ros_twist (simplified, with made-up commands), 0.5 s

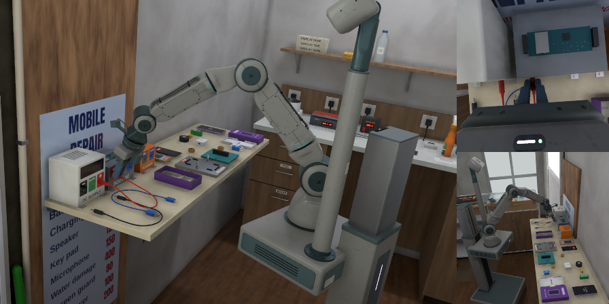R 559 401 958, 37 14 -92, 35 -93 0, 11. Camera -594 1189 1548, 62 -71 -33, -72 -68 12

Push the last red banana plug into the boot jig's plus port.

twist: {linear: {x: 0.001, y: -0.002, z: 0.000}, angular: {x: 0.00, y: 0.00, z: 0.00}}
gripper: {position: 0.000}
